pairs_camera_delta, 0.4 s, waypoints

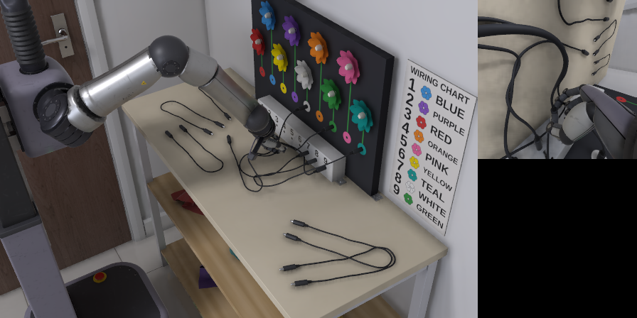R 118 -21 1597, 72 51 47, -44 -18 88, 1, tips 13 29 90, 19 47 93, 6 38 53, -8 36 46. Base. Camera 1013, -6 -79 -62

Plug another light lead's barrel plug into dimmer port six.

position x=+27 y=-1 z=+20 rotation rx=+0.2 ry=+0.0 rz=-0.3 grip=-1 thumb thumb_x=+2 thumb_y=+9 thumb_z=-4 index index_x=-2 index_y=-10 index_z=-6 middle middle_x=+0 middle_y=+0 middle_z=+0 ring ring_x=+0 ring_y=+0 ring_z=+0 | base forward=+0 left=+0 turn_left=+0.0
